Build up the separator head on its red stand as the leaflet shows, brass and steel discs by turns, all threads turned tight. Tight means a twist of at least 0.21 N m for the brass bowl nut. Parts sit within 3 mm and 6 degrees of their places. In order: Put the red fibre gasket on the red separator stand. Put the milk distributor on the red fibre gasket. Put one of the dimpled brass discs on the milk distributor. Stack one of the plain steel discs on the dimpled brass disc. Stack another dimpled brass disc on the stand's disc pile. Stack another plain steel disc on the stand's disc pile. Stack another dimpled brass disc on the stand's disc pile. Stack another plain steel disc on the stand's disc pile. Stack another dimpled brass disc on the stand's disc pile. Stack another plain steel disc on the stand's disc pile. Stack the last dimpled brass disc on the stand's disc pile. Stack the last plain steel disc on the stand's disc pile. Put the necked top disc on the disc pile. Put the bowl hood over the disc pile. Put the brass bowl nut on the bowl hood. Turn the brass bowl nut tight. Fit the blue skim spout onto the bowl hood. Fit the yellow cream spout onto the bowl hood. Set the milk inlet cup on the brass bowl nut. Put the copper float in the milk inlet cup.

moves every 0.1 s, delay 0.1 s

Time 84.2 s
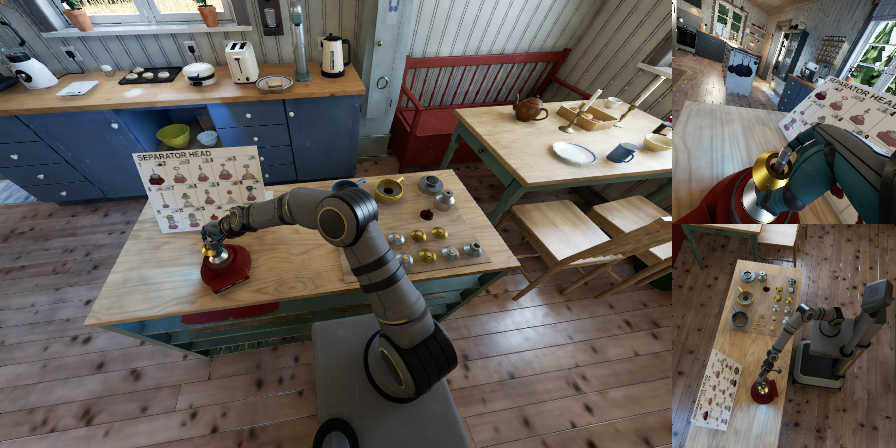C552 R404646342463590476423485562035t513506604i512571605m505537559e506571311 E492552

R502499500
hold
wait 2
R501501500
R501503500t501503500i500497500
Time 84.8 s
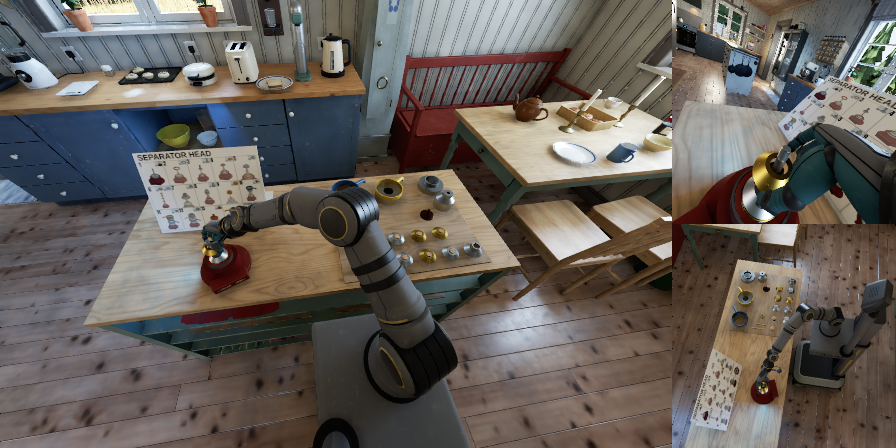C552 R404646342463590476423485562035t513506604i512571605m505537559e506571311 E492552

R501504500
R501503500
R500502500
R500501501
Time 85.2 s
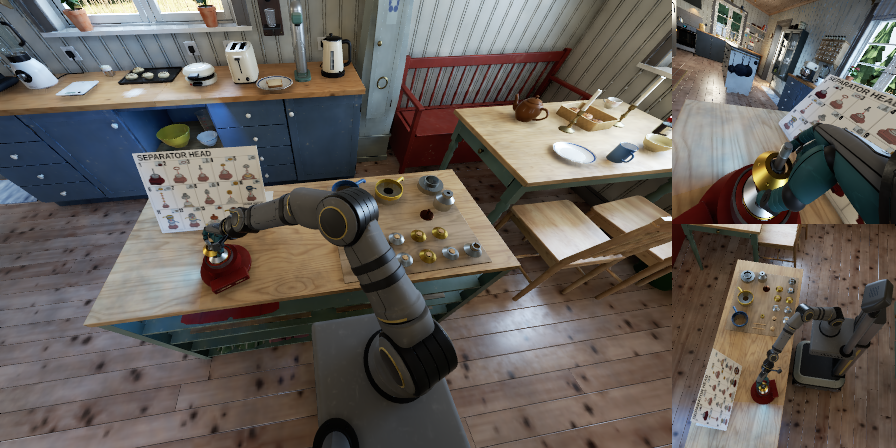C552 R404647342463590476423485562035t513506604i512571605m505537559e506572312 E492552

R500502501
R500503501
R501507500497500498500
R501511500495500495500
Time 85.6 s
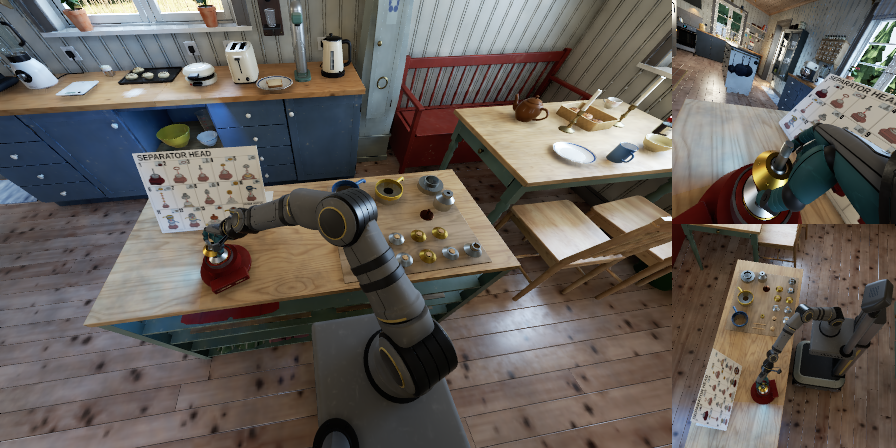C552 R404648342463590476423485562035t514506604i512571605m505537559e506573312 E492552

R501515500493500492500
R501518501493500491500
R501517501495500493500
R501515501
